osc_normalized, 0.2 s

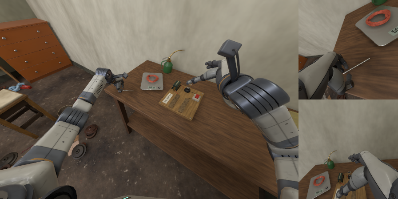R 463 -167 293, 67 42 -61, 67 -70 26, 96, tips 15 -12 123, 21 106 124, 4 106 125, -13 107 122, -28 104 102. L 633 235 23, -4 -8 -100, -100 -2 4, 7, tips 18 -31 106, 18 -63 108, 6 -43 74, -10 -40 66, -22 -39 60. Camera 118 5 512, 66 4 -75, 7 -100 0

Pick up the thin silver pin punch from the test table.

[0.000, 0.000, 0.000, 0.000, 0.000, 0.000, -1.00, 0.000, 0.000, 0.000, 0.000, 0.000, 0.000, 0.000, 0.000, 0.000, 0.000, 0.000, 0.000, 0.000, 0.000, 0.000, 0.011, -0.010, -0.003, 0.000, 0.000, 0.000, 0.84, 0.000, 0.000, 0.000, 0.000, 0.000, 0.000, 0.000, 0.000, 0.000, 0.000, 0.000, 0.000, 0.000, 0.000, 0.000]
